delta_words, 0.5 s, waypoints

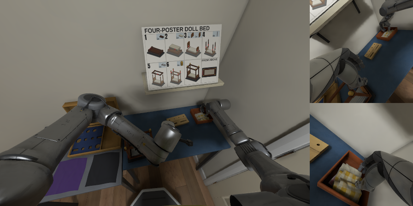R 437 727 596, 6 100 -2, -19 3 98, 33, tips 15 26 134, 25 75 136, 7 76 135, -11 44 71. L 76 551 283, 0 100 0, -13 0 -99, 32, tips 15 -27 134, 25 -75 135, 7 -75 135, -11 -43 72. Base. Head -4 45. Camera 783, 0 71 70, 100 0 0

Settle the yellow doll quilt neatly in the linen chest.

R left 6 up 8 near 24 tipleft 1 open 1t500500500i500500500m500500500r500500500 L right 0 open 1t500500500i500501500m500501500r500500500 B500500500
